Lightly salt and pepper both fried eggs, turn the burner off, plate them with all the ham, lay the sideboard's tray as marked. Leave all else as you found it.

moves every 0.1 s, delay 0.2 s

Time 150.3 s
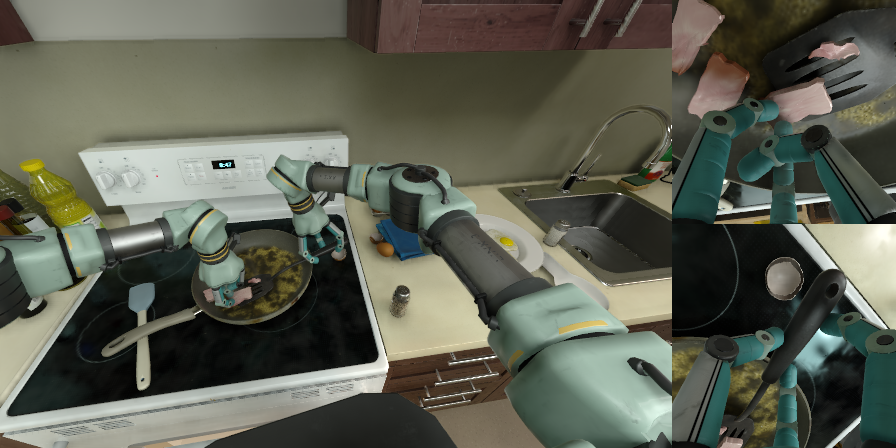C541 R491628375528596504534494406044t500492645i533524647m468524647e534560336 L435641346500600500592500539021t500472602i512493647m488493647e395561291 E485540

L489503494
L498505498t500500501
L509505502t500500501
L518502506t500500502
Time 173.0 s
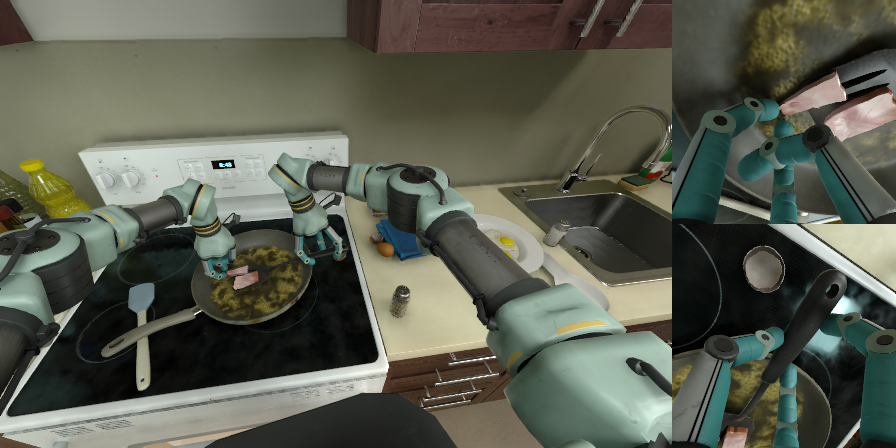C541 R491628373527596496509493401044t500492645i533524647m468524648e533560335 L424642366500600500599500515021t500472602i512493647m488493647e409563299 E485540

L521495501
L514491500
R501498499500500501500 L505485498
R502498499500500502500 L497478497t500500501
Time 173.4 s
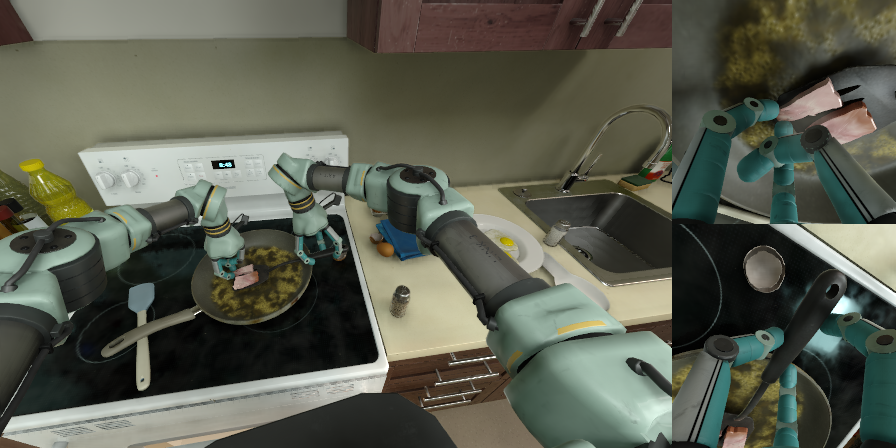C541 R491628373527596496509493401044t500492645i533524647m468524648e533560335 L430642367500600500599500514021t500472601i512493647m488493647e413563301 E485540

R504497499499500505500 L488470494
R506495498499500507500 L481464490t500500502
R508491499499500508500 L472462483t500500501
R510487499499500509500 L465463476
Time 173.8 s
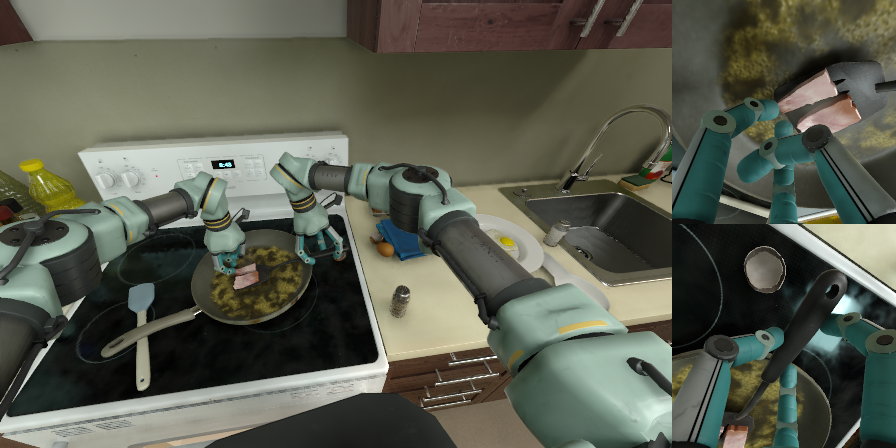C541 R491628373526597496509493401044t500492645i533524647m468524648e535560336 L431638367500600500599500515021t500472601i512493647m488493647e411559300 E485540

R512481500499500508500 L456466470
R513475500499500508500 L451470469t500500499
R514471500499500506500 L453474473500500500500t500500498
R515470500499500505500 L459478479
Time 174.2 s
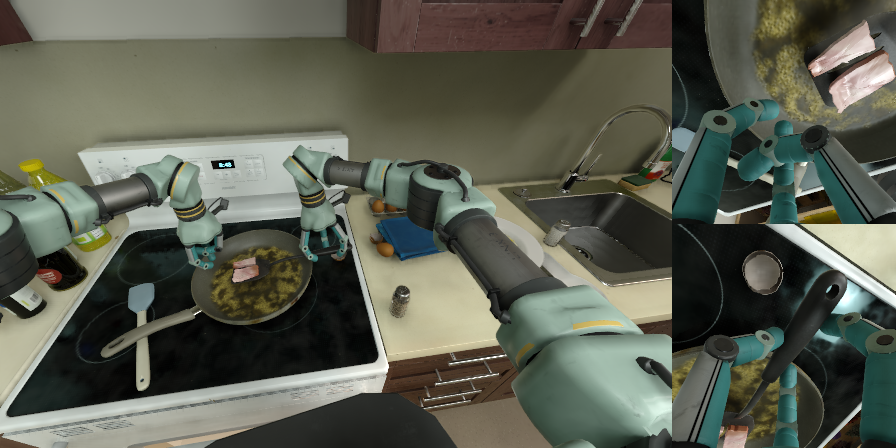C541 R494625373516599494510493401044t500492645i533524647m468524648e543559337 L419624361500600500599500515021t500472602i512493647m488493647e399550294 E485540

R513475501e511491501 L470484487
R511481501 L480489493t500500501
L490494497
R504494499 L496497498t500500502
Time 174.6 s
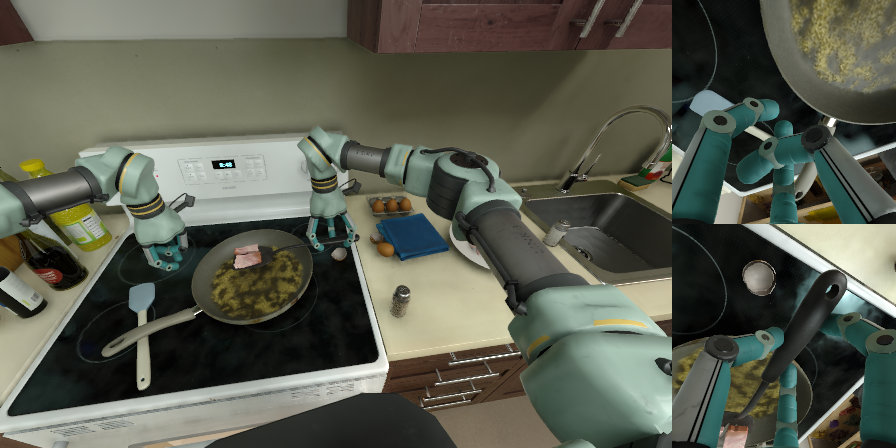C541 R498616374510599494510493401044t500492645i533524647m468524648e551555338 L405617354500600501599500515021t500472600i512493647m488493647e388545285 E485540

hold
hold
hold
Lt500500499
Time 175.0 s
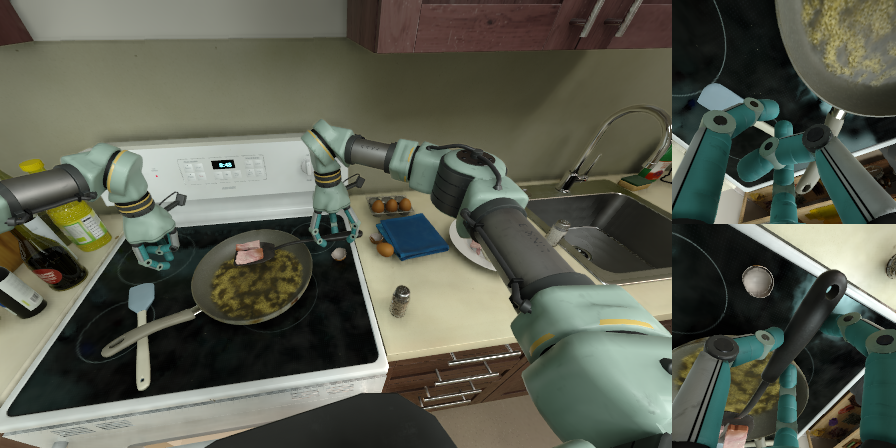C541 R499613374510599493510492401044t500492645i533524647m468524648e552554337 L402616353500600500599500515021t500472602i512493647m488493647e387544284 E485540

R503499498500502501500 Lt500500498
R506499498500504501500
R514498497500509501500
R523498495500515501500
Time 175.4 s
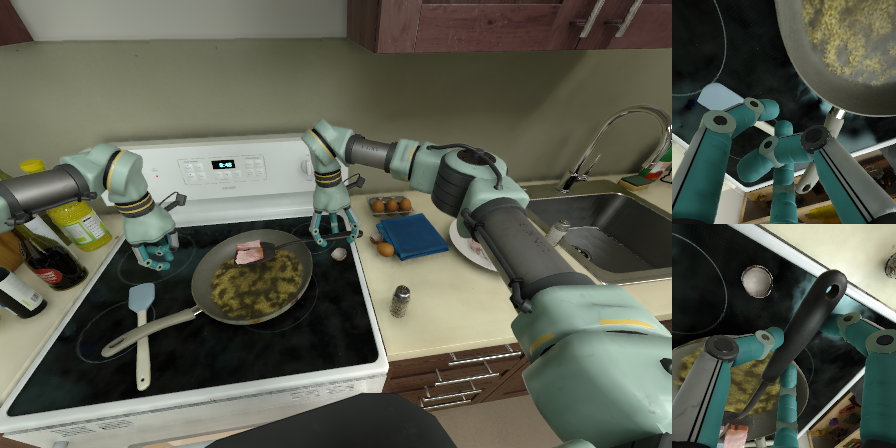C541 R500613374510599493510492401044t500492645i533524647m468524648e552554338 L402616353500600500599500515021t500472602i512493647m488493647e387544284 E485540

R533497493500522502500 Lt500500501
R541497492501527502500 Lt500500502
R545497492501531502500
R547497492501532502500
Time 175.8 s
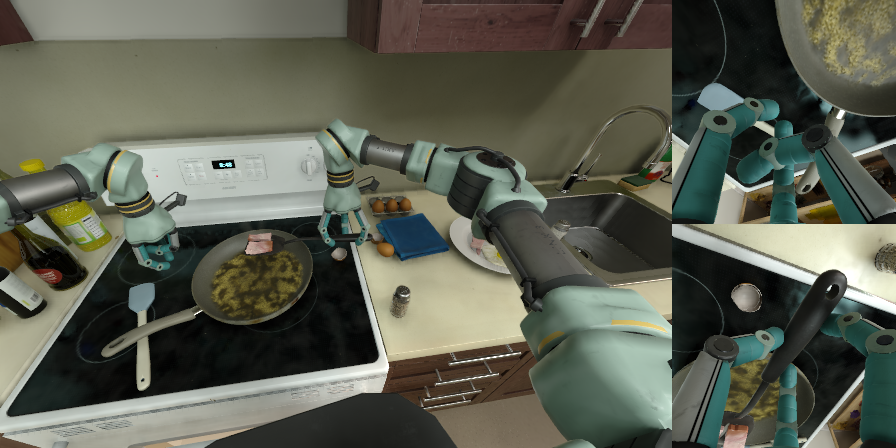C541 R507613373508599492491493401044t500492645i533524647m468524648e560555337 L402616353500600500599500515021t500471601i512493647m488493647e387544284 E485540

R547497491500532502500
R547497491500532502500 Lt500500498
R546497491500532502500
R546497491501532502500
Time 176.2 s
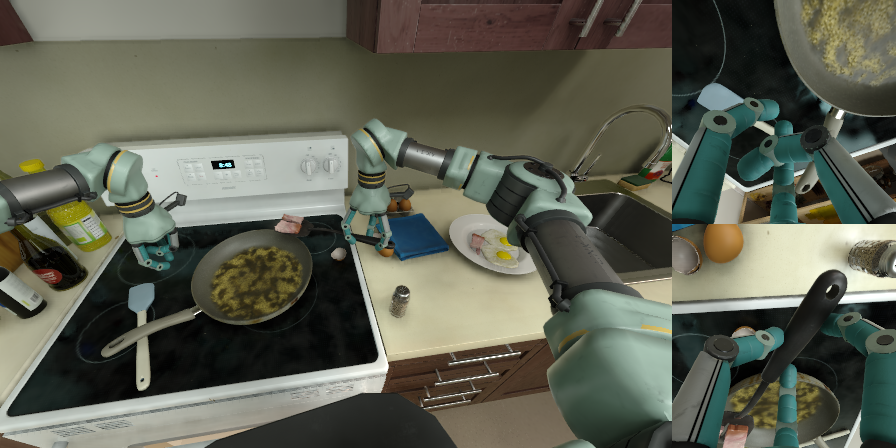C541 R522613371503600491456493410044t500492645i533524647m468524648e576558334 L402616353500600500599500515021t500472603i512493647m488493647e387544284 E485540

R546497491501532502500
R547498491500532502500
R547500491500532501500 Lt500500501
R546503491499532501500 Lt500500502
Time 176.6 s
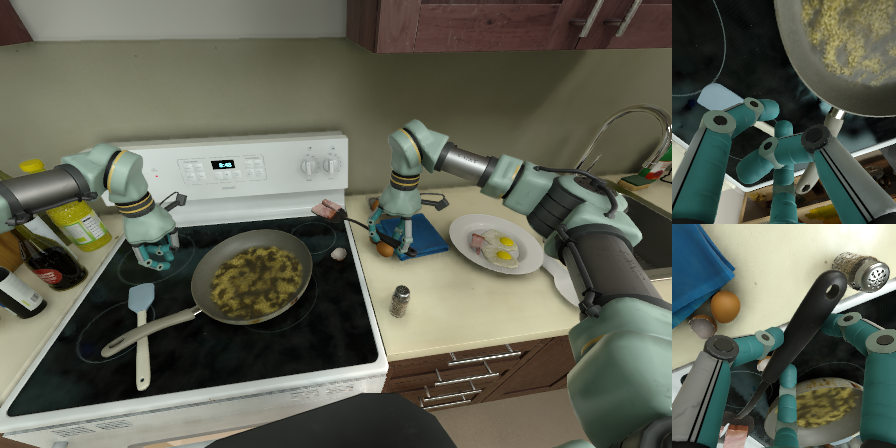C541 R536612368498600492430493429044t500492645i533524647m468524648e591560328 L402616353500600500599500515021t500472601i512493647m488493647e387544284 E485540

R545506492499532500500
R545508492499532500500
R546509492499532500500
R546509491499532500500 Lt500500498
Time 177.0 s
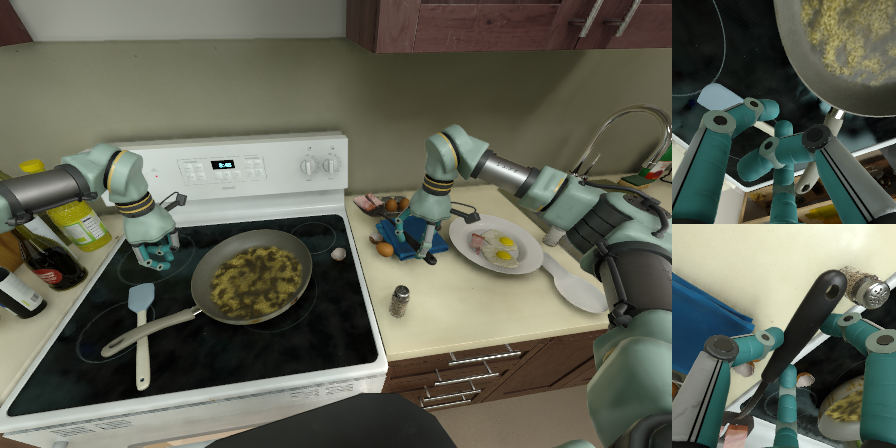C541 R553614366494599492407491464044t500492645i533524647m468524648e604563320 L402616353500600500599500515021t500472603i512493647m488493647e386544284 E485540

R546509491499532500500
R545509491499532500500
R545509491499531500500
R545509491499531500500 Lt500500501
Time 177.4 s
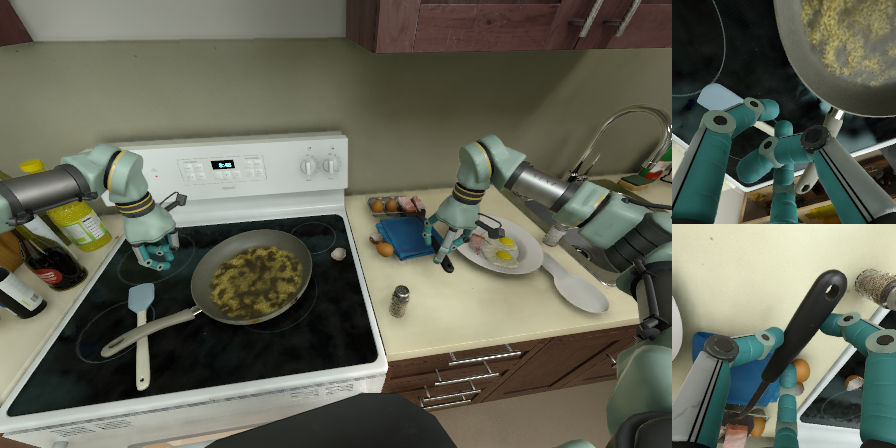C541 R568618364491599493400491501044t500492645i533524647m468524648e614566312 L402616353500600500599500515021t500472601i512493647m488493647e386544284 E485540

R543508492498530501500
R539506494498528505500 Lt500500502
R533504497498524511500 Lt500500501
R525500500498518518500
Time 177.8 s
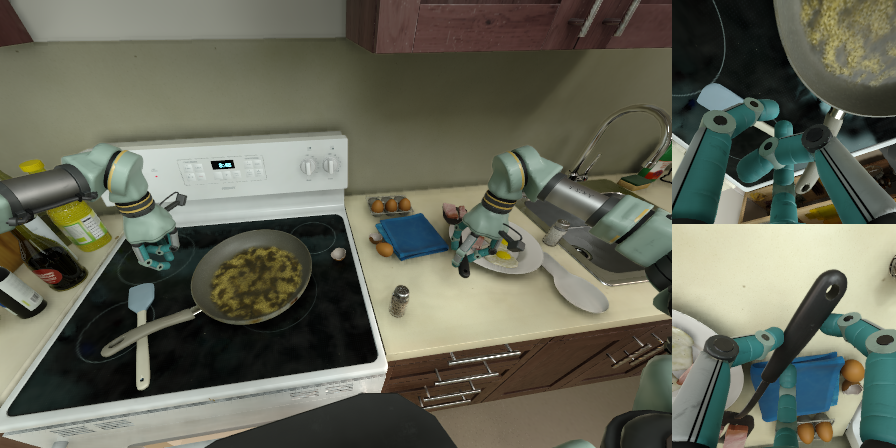C541 R583621361488599495407491536044t500492645i533524647m468524648e622567303 L402616353500600500599500515021t500471602i512493647m488493647e386544285 E485540

R518497503499513525500
R513493506500510530500 Lt500500499
R511490508501509532500 Lt500501498
R509487508503509533500
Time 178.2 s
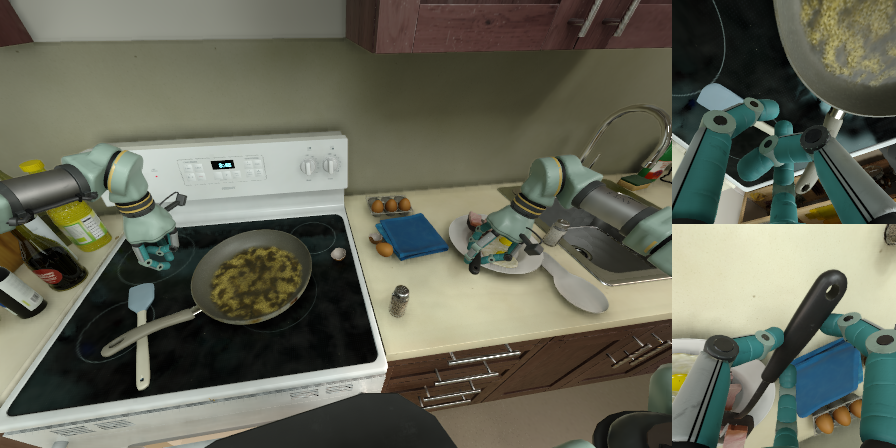C541 R591622362466594496421474555044t500492645i533524647m467524648e627567296 L402616353500600500599500515021t500471602i512493647m488493647e386544285 E485540

R509485507505510532500
R508484506506511530500 Lt500500501
R506485505506510525500
R503487504505509521500 Lt500499502
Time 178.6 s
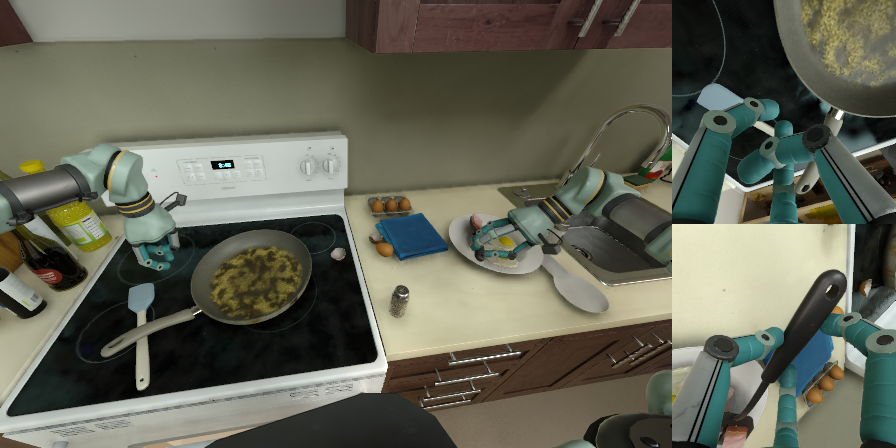C541 R594618365434575504443446562044t500492645i533524647m468524648e629568293 L402616353500600500599500515021t500472600i512493647m488493647e386544285 E485540

R498490504504507515500
R494493504503505511500
R489494505502503507500
R485495506501502505500e494513506 Lt500500499
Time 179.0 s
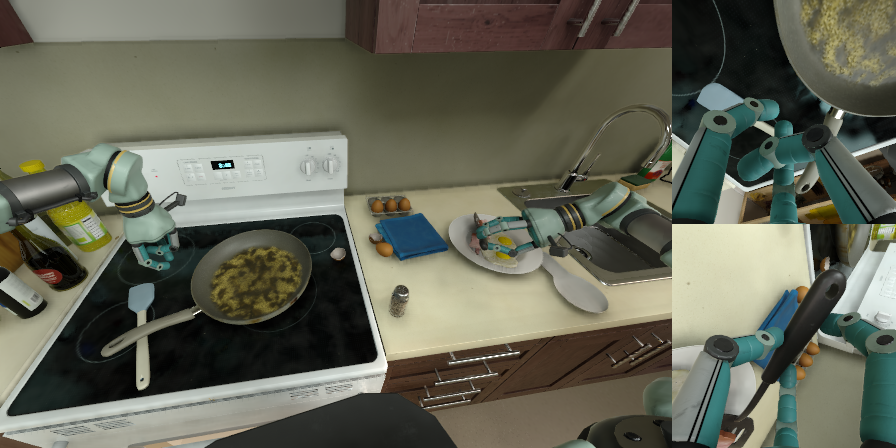C540 R594614368419557515463432563044t500492645i533524647m468524648e630570290 L401616353500600500599500515021t500471603i512493647m488493647e386544285 E485540

R482494507e493512508 Lt500501498
R481493508e493508509
R482490508e493505510
R483485508501500500500e494501509
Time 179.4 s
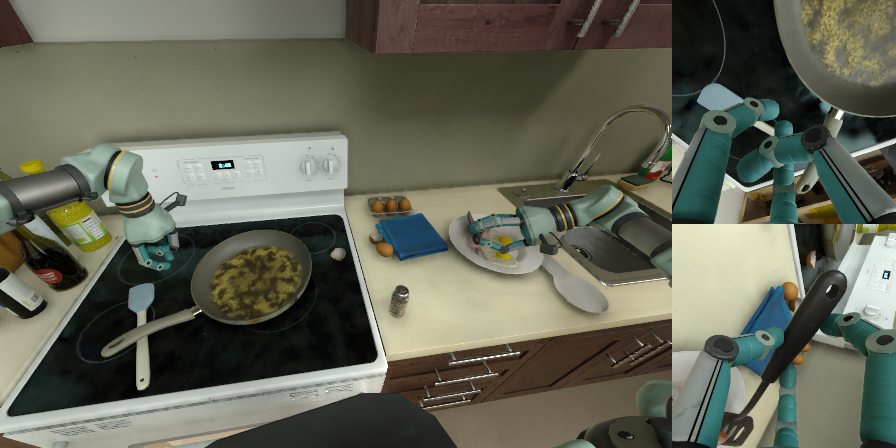C541 R590613371417552517469429564044t500492645i533524647m468524648e629573290 L401616353500600500599500515021t500472601i512493647m488493647e386544285 E485540

R486480506e495500508 Lt500500501
R489477504 Lt500499502
R493478501
R495482500
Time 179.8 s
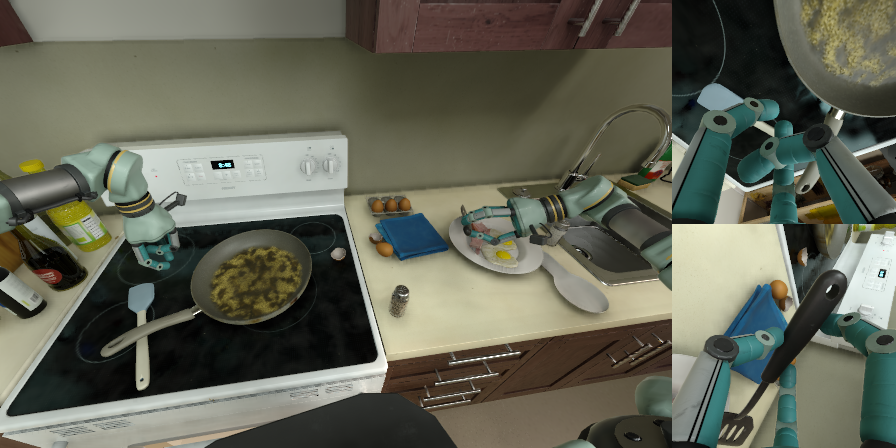C541 R585608374416552518469429563044t500492645i533524647m467524648e628573292 L402616353500600500599500515021t500472601i512493647m488493647e386544285 E485540

R498487499
Lt500500499
R499496498 Lt500501498
hold
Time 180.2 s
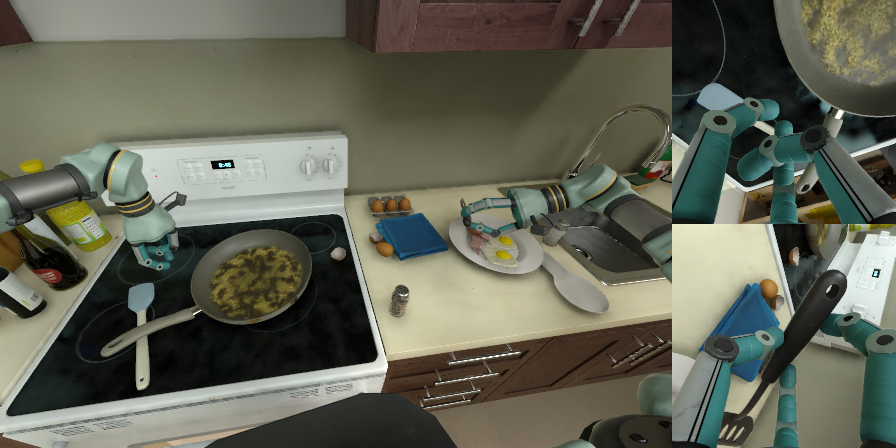C541 R583603375416552518469429563044t500492645i533524647m468524648e628571293 L402616353500600500599500515021t500471603i512493647m488493647e386544285 E485540

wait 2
Lt500500501
Lt500499502
R498498497
R497498497
hold
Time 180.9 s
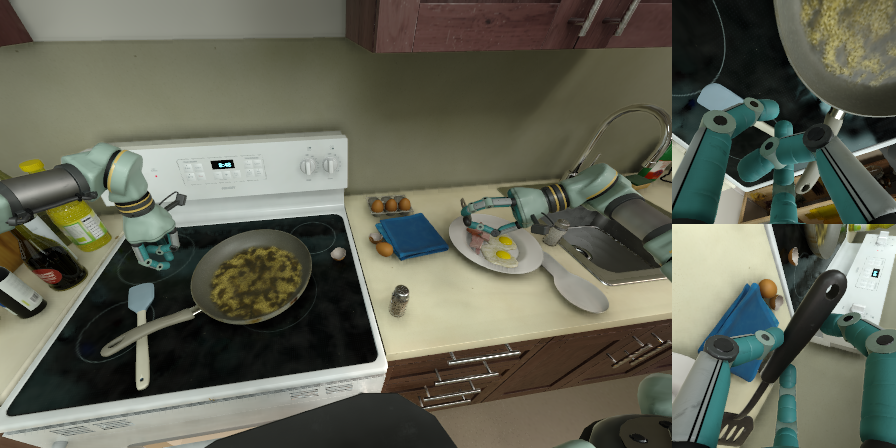C541 R583602374416552518469429563044t500492645i533524647m468524648e628571293 L402616353500600500599500515021t500472602i512493647m488493647e386544285 E485540

R498498498 Lt500500499
Lt500501498
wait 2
R501498496501498497500
R503498494501495493500 Lt500500501
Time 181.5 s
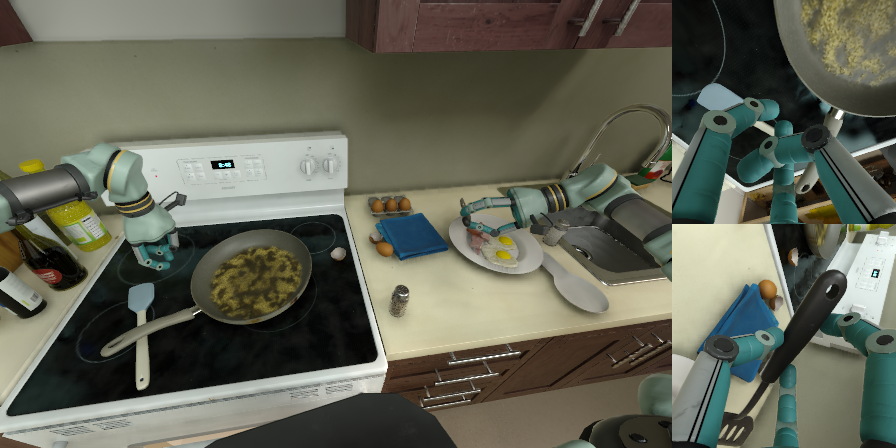C541 R583602374416552518469429563044t500492645i533524647m468524648e628571293 L402616353500600500599500515021t500472601i512493647m488493647e386544285 E485540

R507497490501490485500 Lt500499502
R510497487501485479500
R512496484502480472500
R512496483503475469500
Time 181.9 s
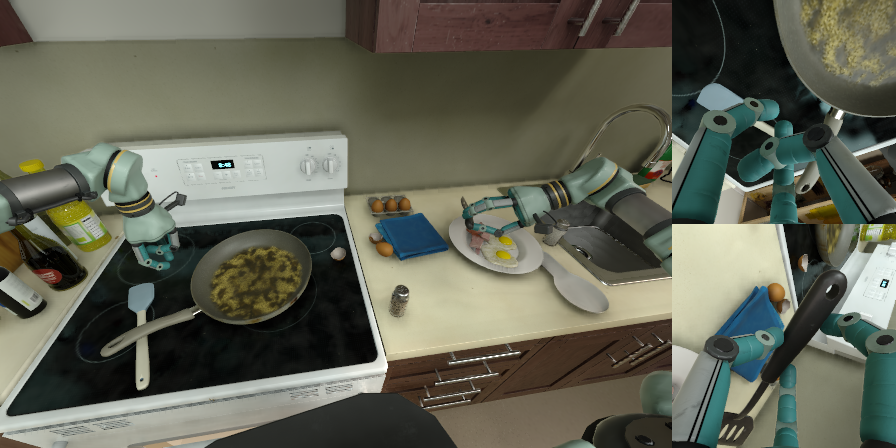C541 R585603373421560512458432560044t500492645i533524647m468524648e628570294 L401616353500600500599500515021t500472602i512493647m488493647e386544285 E485540

R507496486506471470500 Lt500500499
R501496490509468474500 Lt500501498
R494497494511465478500
R489496497513463481500
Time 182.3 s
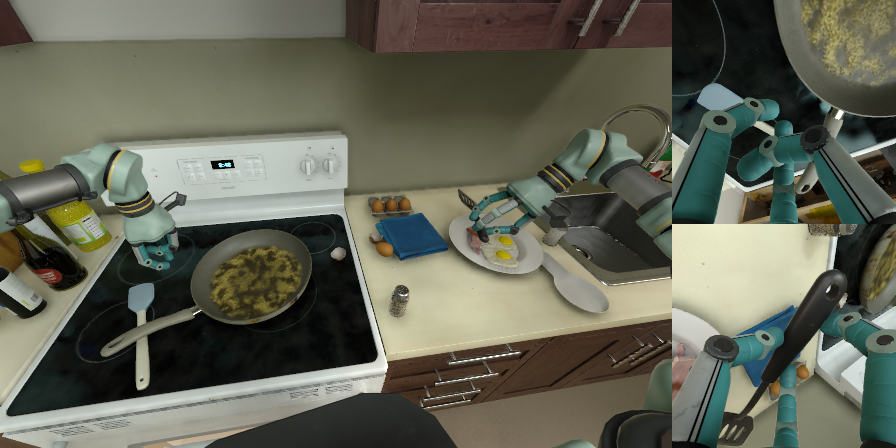C541 R589603367444583496423450540044t500492645i533524647m468524648e626564299 L401616353500600500599500515021t500471602i512493647m488493647e386544285 E485540

R486496499514461483500
R484496500514460484500 Lt500500501
R484496500514460485500 Lt500499502
R483496499513460485500
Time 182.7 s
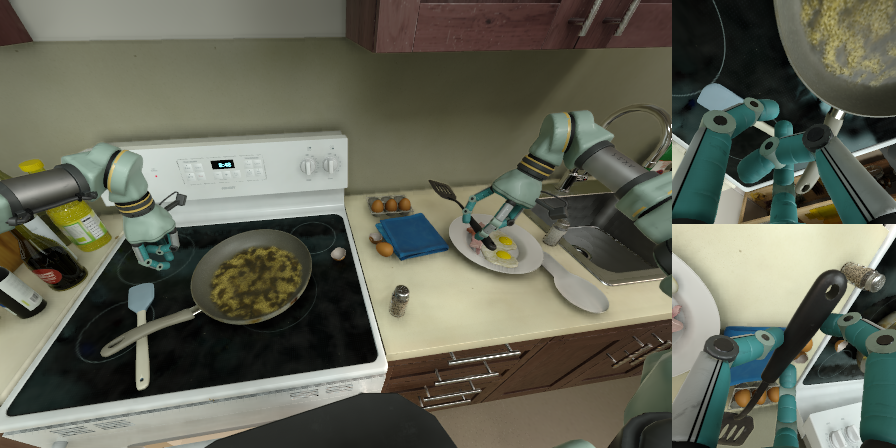C541 R587602367467594490406466496044t500492645i533524647m468524648e622561304 L402616353500600500599500515021t500472601i512493647m488493647e386544284 E485540

R484496499513460485500
R484496499513460485500
R485497498513460487500 Lt500501499
R486497497512459490500 Lt500501498
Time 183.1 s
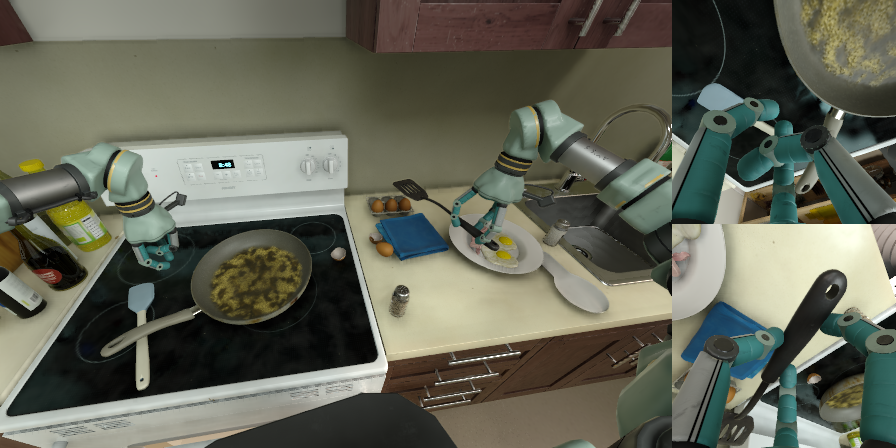C541 R582602367488599494415487449044t500492645i533524647m468524648e619558307 L402616353500600500599500515021t500471603i512493647m488493647e386544284 E485540

R489498495509458493500
R492497495506457496500
R494498493503456498500
R495498493501456500500 Lt500500501
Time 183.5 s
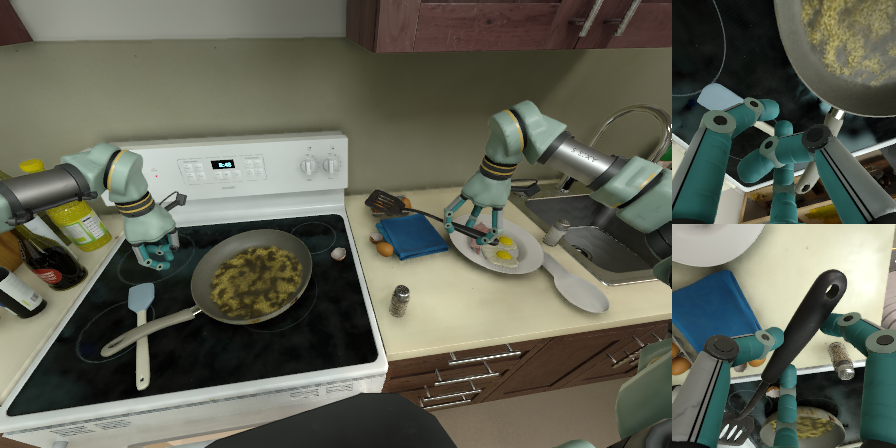C541 R578602367500600505448504415044t500492645i533524647m468524648e619556308 L402616353500600500599500515021t500472601i512493647m488493647e386544284 E485540

R495498493500456500500 Lt500499502
R495498493500456500500
R495498492500455500500
R495498492500455500500
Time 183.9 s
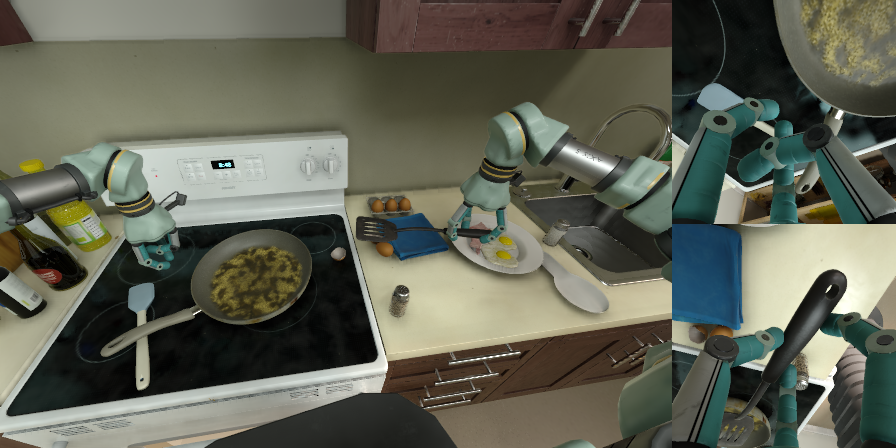C541 R577602366499600506490506401044t500492645i533524647m468524648e620555306 L402616353500600500599500515021t500472602i512493647m488493647e386544285 E485540

R495498493500455500500 Lt500501499
R495498493500455500500 Lt500501498
R495499493500455501500
R495499493500455501500
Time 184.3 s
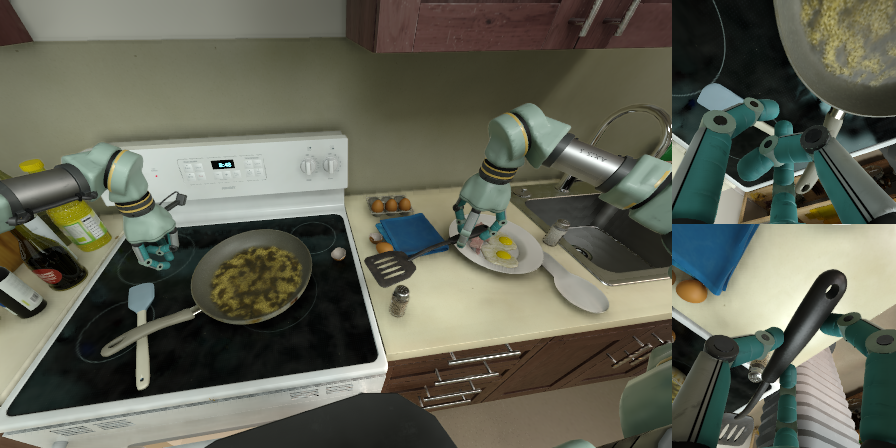C541 R575602363496600504546506412044t500492645i533524647m468524648e621553306 L402616353500600500599500515021t500472602i512493647m488493647e386544285 E485540

R495503493500455500500
R495506492500455500500 Lt500500501
R495511493500455500500 Lt500499502
R495514493499455500500
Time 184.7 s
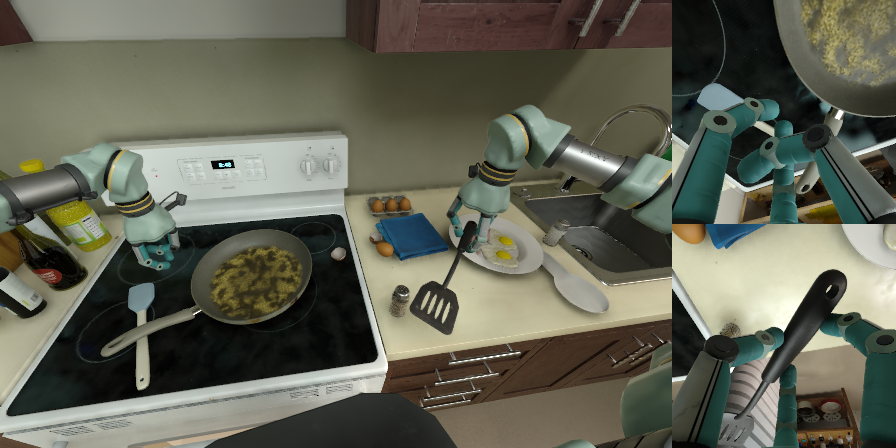C541 R574602361494600502584506446044t500492645i533524647m468524648e621552305 L402616353500600500599500515021t500472601i512493647m488493647e386544285 E485540

R495517493499455500500
R495518493500455500500
R495518492500455500500 Lt500501499
R495518492500456500500 Lt500501498
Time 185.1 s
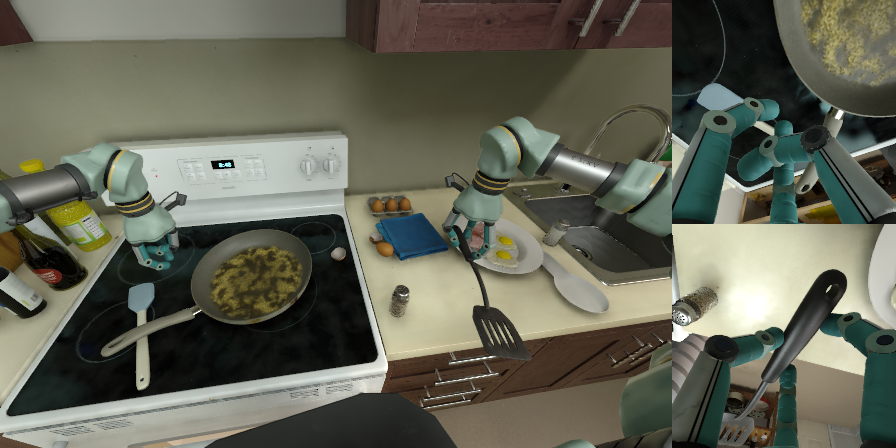C541 R572608359494600498600505496044t500492645i533524647m468524648e621553306 L402616353500600500599500515021t500471603i512493647m488493647e386544285 E485540

R495518492500456500500
R495518493500456500500
R495516493500459500500
R496514494500463500500 Lt500500501
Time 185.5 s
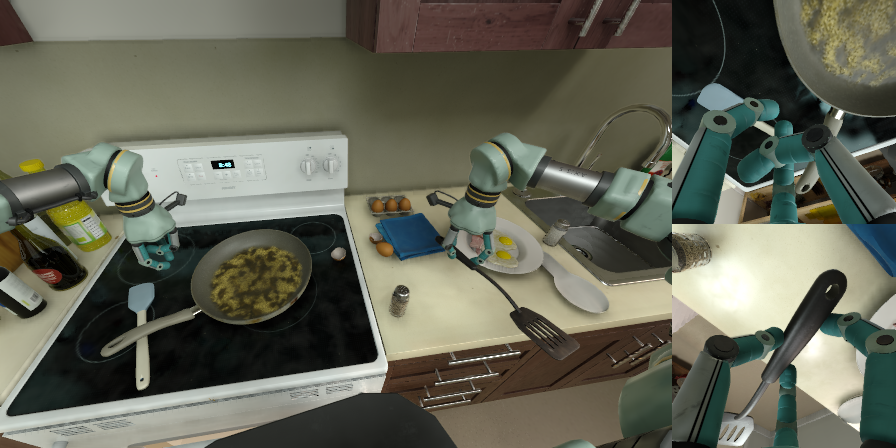C541 R571615357496600496589506545044t500492645i533524647m468524648e620554306 L402616353500600500599500515021t500472601i512493647m488493647e386544285 E485540

R497510495500472500500 Lt500499502
R497506496500481500500
R498502497500490500500
hold
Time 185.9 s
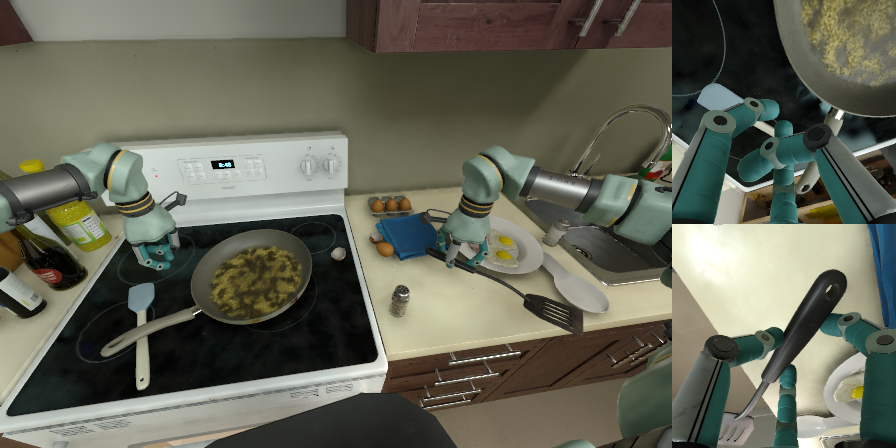C541 R570620356498600495564506577044t500492645i533524647m468524648e620555307 L402616353500600500599500515021t500472602i512493647m488493647e386544285 E485540

Lt500501499
R499499499500500499500 Lt500501498
hold
hold
hold
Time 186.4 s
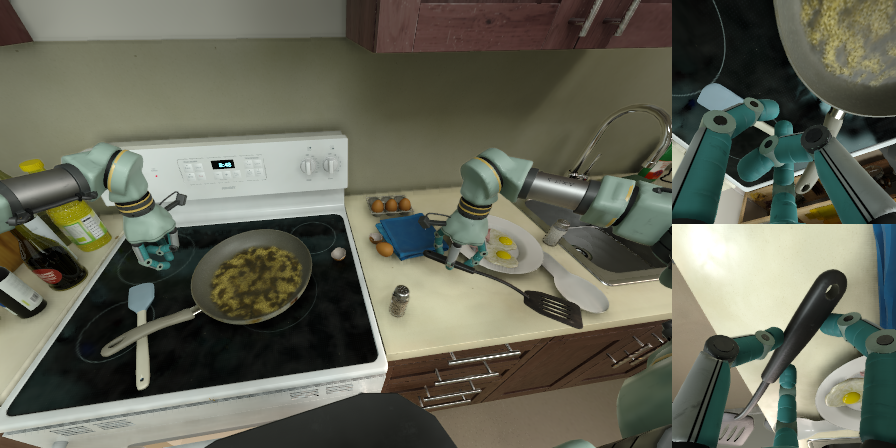C541 R570620356498600494559506581044t500492645i533524647m468524648e620555307 L402616353500600500599500515021t500472602i512493647m488493647e386544285 E485540

Lt500500501
Lt500499502
R499502502
R498508506
R497520514
R496530519 Lt500501499
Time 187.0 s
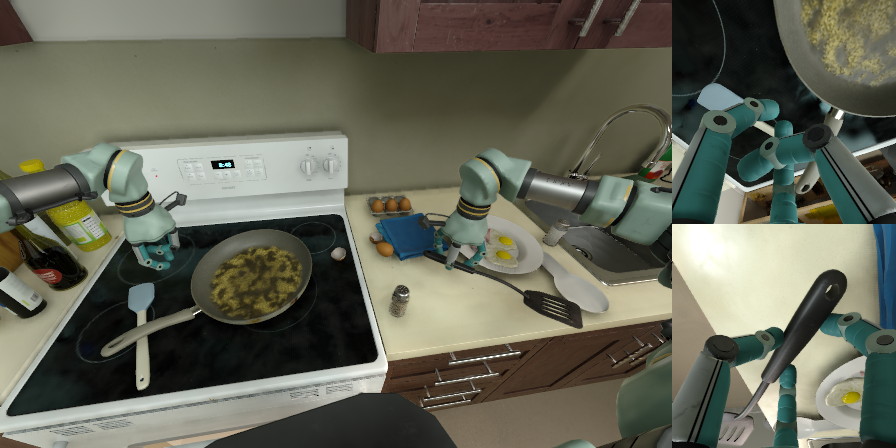C541 R570621356499600494559505581044t500492645i533524647m468524648e619555308 L402616353500600500599500515021t500472603i512493647m488493647e386544285 E485540

R496538520 Lt500501498
R496540517501500500500
R498537510
R499531504
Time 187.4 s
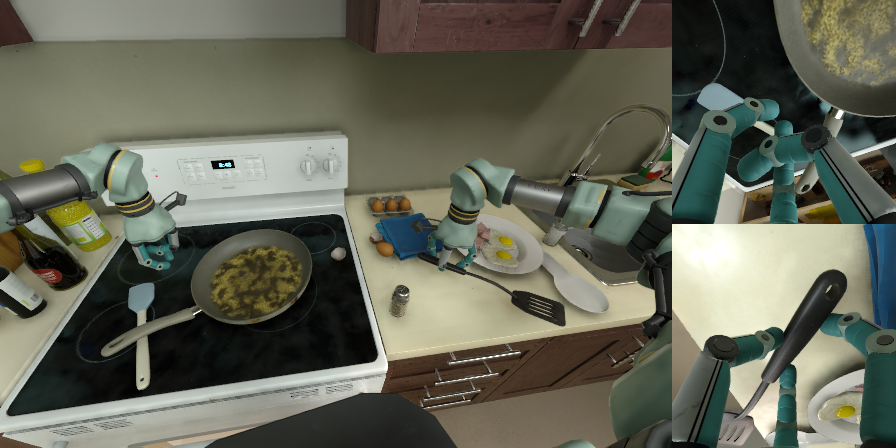C541 R569630362499600494559506581044t500492645i533524647m468524648e615559312 L402616353500600500599500515021t500472602i512493647m488493647e386544285 E485540

R499522500 Lt500500501
R499515499 Lt500499502
R500508499
R500504499
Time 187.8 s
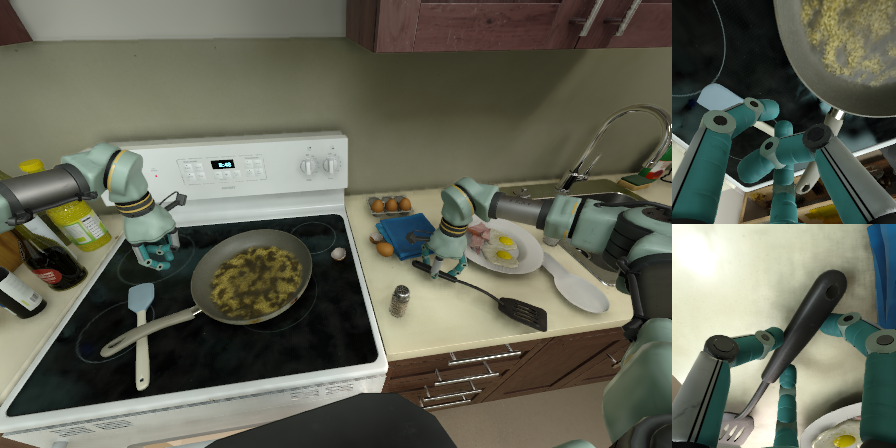C541 R568642364498600495559505581044t500492645i533524647m468524648e612564314 L402616353500600500599500515021t500472601i512493647m488493647e386544284 E485540

hold
R499499498 Lt500501499
Lt500501498
R499498498
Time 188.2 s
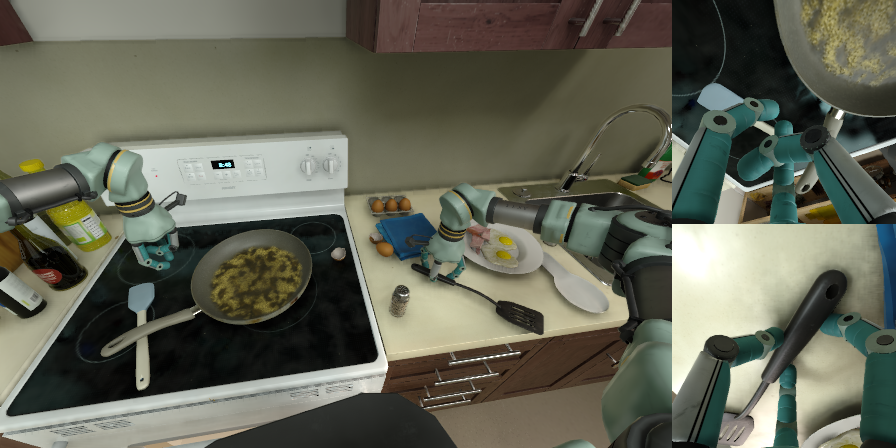C541 R568644365498600495559505581044t500492645i533524647m468524648e612566314 L402616353500600500599500515021t500471603i512493647m488493647e386544284 E485540

Lt500500499
hold
Lt500500501
Lt500500502
hold
R500498499
hold
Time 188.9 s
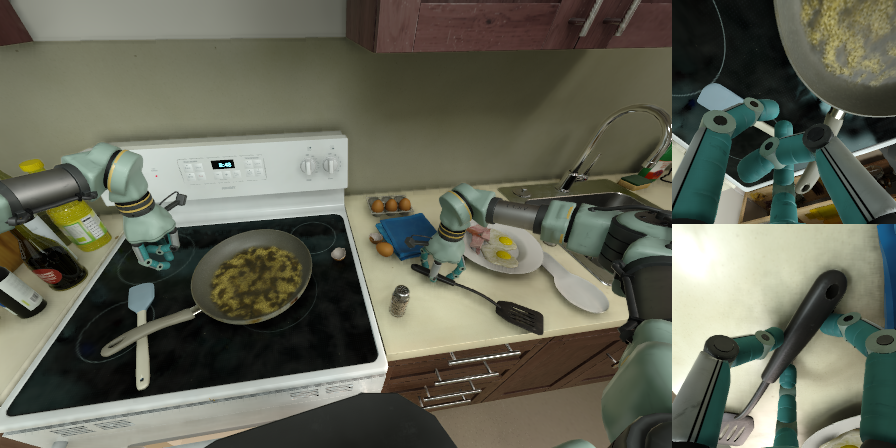C541 R568644365498600495559505581044t500492645i533524647m468524648e612566314 L402616353500600500599500515021t500472601i512493647m488493647e386544284 E485540

Lt500500498
hold
R499498499
hold
Rt500493498i506503500m494503500
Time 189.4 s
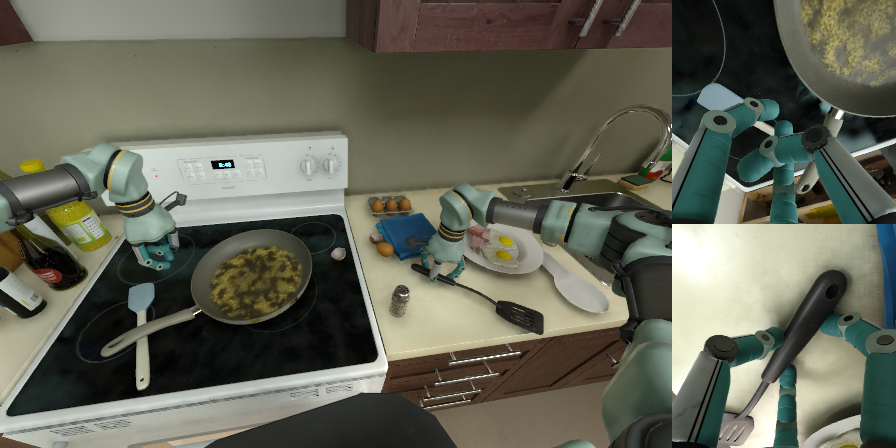C541 R568644365498600495559505581044t500492645i533524647m468524648e612566314 L402616353500600500599500515021t500472601i512493647m488493647e386544284 E485540

Rt500490498i509505500m491505500 Lt500500501
Rt500490497i511506499m489506499 Lt500500502
Rt500490497i506503500m494503500
Rt500482502i500497500m500498500
Rt500481504i497495500m503495500
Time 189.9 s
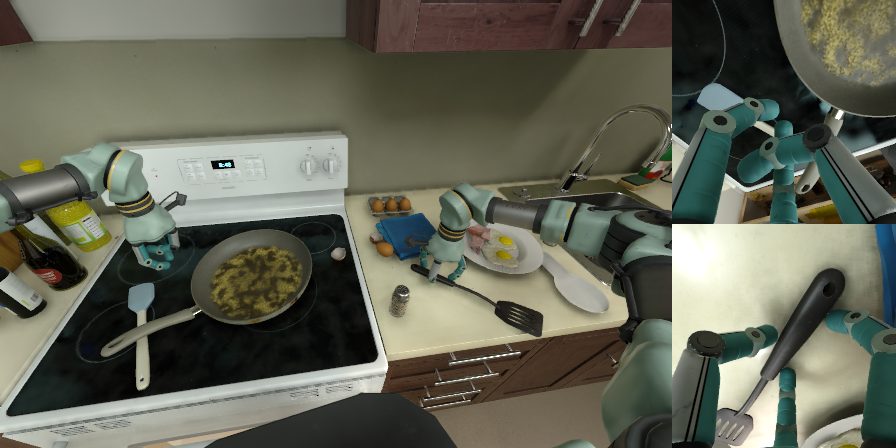C541 R568644365498600495559505581060t500483643i540528647m460528647e612566314 L402616353500600500599500515021t500472602i512493647m488493647e386544284 E485540

Ri496495500m503495499 Lt500500498
Rt500494502i498497500m502496499
Ri499498500
hold
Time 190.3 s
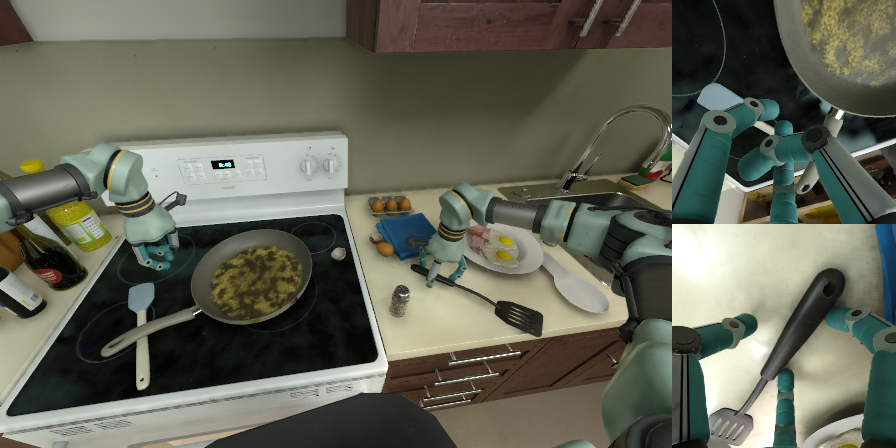C541 R568644365499600495559505581071t500464646i540525647m460525647e612566314 L402616353500600500599500515021t500472602i512493647m488493647e386544284 E485540

hold
R500496498 Lt500500501
R500492498 Lt500500502
R500483498
R499473498
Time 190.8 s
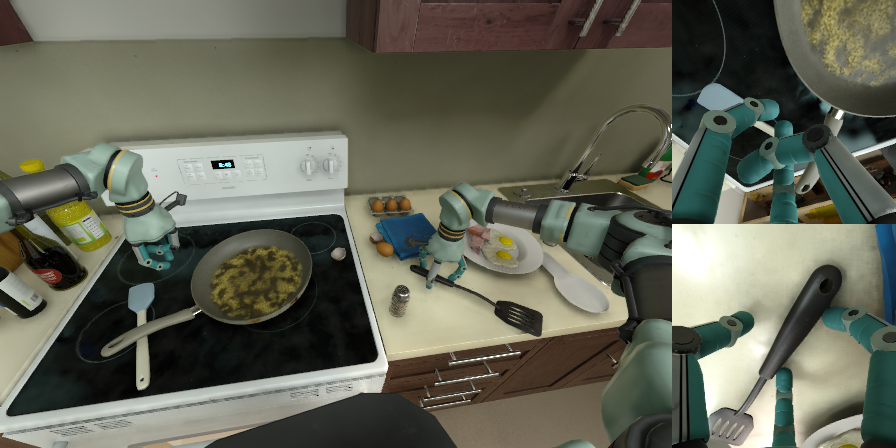C541 R568644365498600495559505581070t500462646i539523647m461523646e612566314 L402616353500600500599500515021t500472601i512493647m488493647e386544284 E485540

R499459498
R498447498500501500500 Lt500500498
R495442495500505500500
R489445490500511500500
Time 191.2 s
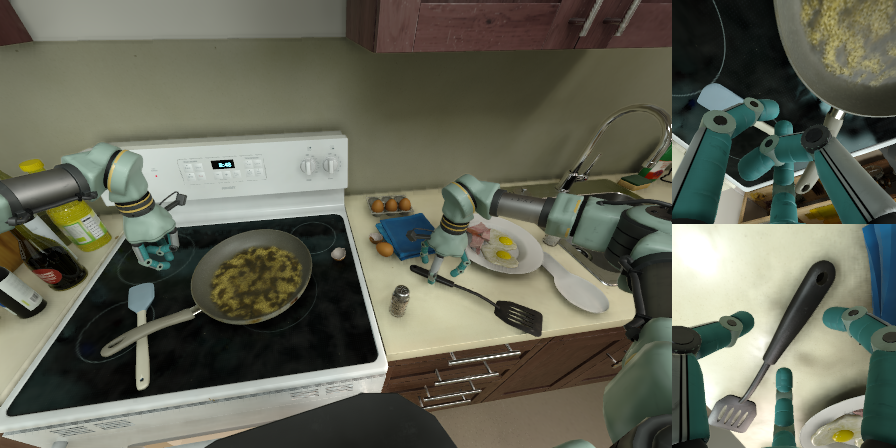C541 R568637365499600495559505581070t500462646i539523647m461523646e613562313 L402616353500600500599500515021t500472603i512493647m488493647e386544284 E485540

R479458481500522499500
R470473474501531499500
R462487467501540498500 Lt500500501
R457496463501545498500 Lt500500502
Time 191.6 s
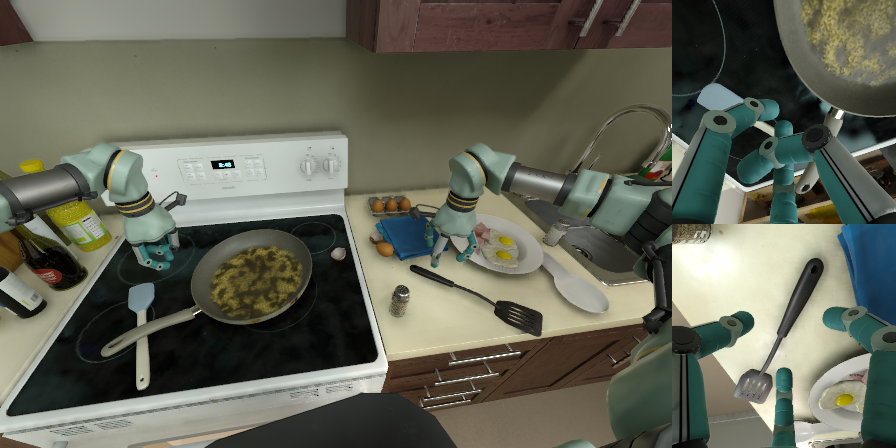C541 R565619362498600496567505574070t500462646i539523647m461523646e614555312 L402616353500600500599500515021t500472601i512493647m488493647e386544285 E485540

R454501460501548498500
R454504461501548499500
R459507465501543499500e480511516
R466509471501536499500 Lt500500498
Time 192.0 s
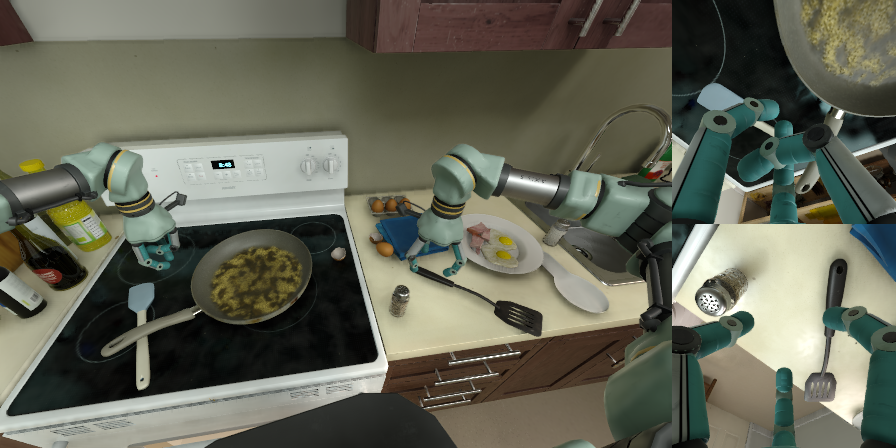C541 R552617351499600498594502534070t500462646i539523647m461523646e613557314 L402616353500600500599500515021t500472602i512493647m488493647e386544285 E485540

R477508480501525499500
R486507487500516500500
R494504493
hold
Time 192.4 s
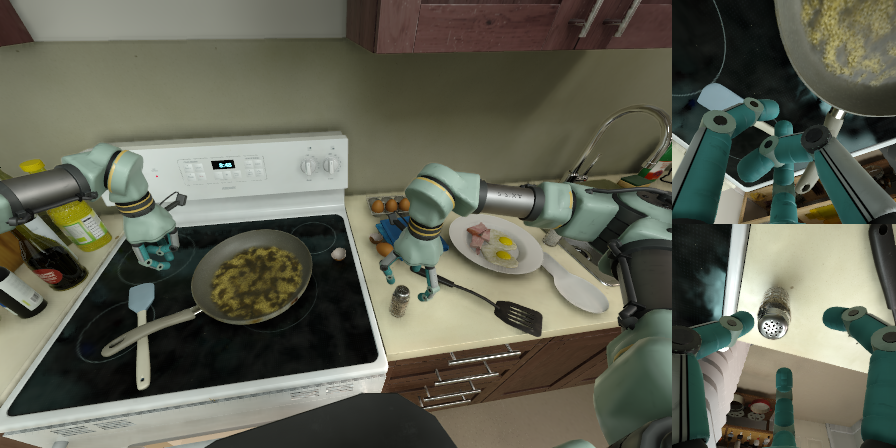C541 R540620341500600500600500491070t500462646i539523647m461523646e607561319 L402616353500600500599500515021t500472601i512493647m488493647e387544285 E485540

Lt500500501
Lt500500502
hold
hold
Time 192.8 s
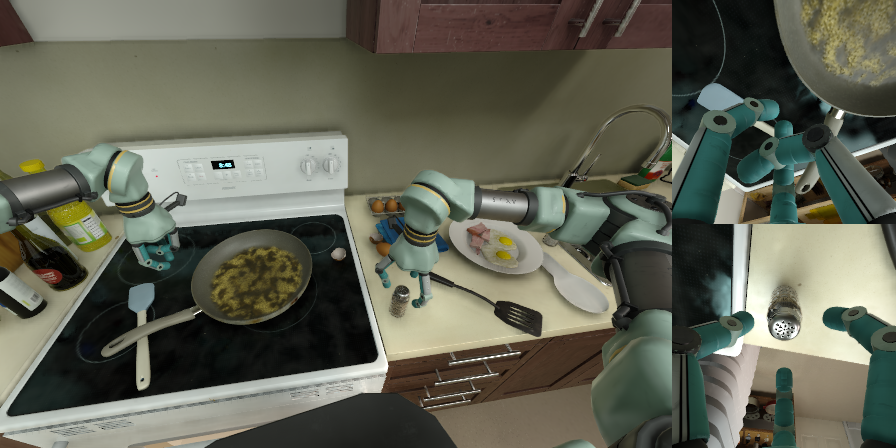C541 R539621340500600500599500484070t500462646i539523647m461523646e606562319 L402616353500600500599500515021t500472601i512493647m488493647e387544285 E485540

hold
Lt500500498
hold
R500499499
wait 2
R500503499 Lt500500501
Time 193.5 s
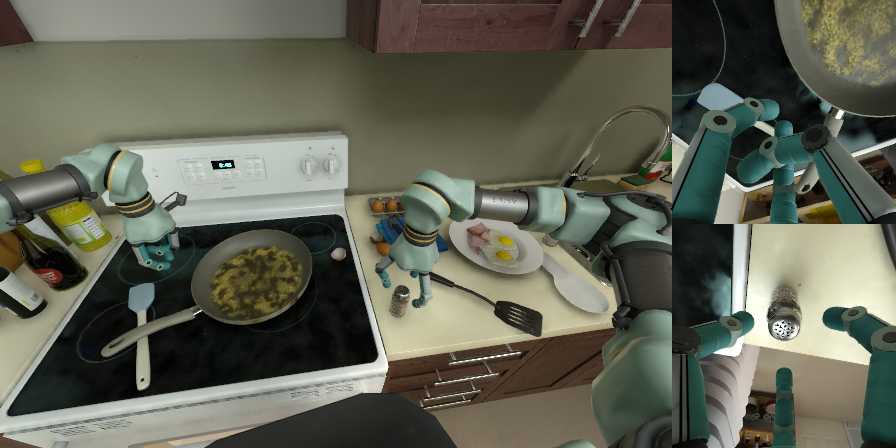C541 R539621340500600499599500484070t500462646i539523647m461523646e606562319 L402616353500600500599500515021t500472601i512493647m488493647e387544285 E485540

R500507500501500499500 Lt500500502
R499516500
R499522500
R499528500
R499528500 Lt500500498
